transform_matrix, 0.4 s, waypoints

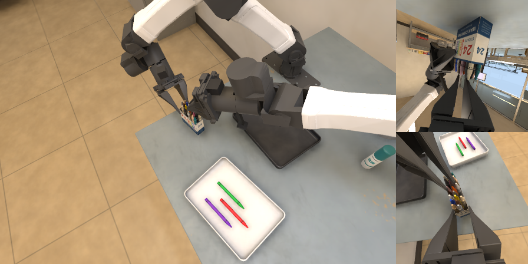R 430 -363 55, 5 73 -69, 100 -7 0, 29. L 420 -319 103, 52 -80 -29, 84 54 1, 13. Camera 555 2 604, -18 -44 -88, -82 56 -11
right matrix: 0.048 0.998 0.050 0.430 0.685 -0.069 0.726 -0.363 0.727 -0.001 -0.686 0.055; gripper: 0.029
left matrix: -0.153 0.840 0.520 0.420 0.251 0.542 -0.802 -0.319 -0.956 0.008 -0.294 0.103; gripper: 0.013

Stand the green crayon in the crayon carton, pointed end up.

right gripper: 0.028
left matrix: -0.155 0.840 0.519 0.420 0.255 0.542 -0.801 -0.319 -0.955 0.008 -0.298 0.107
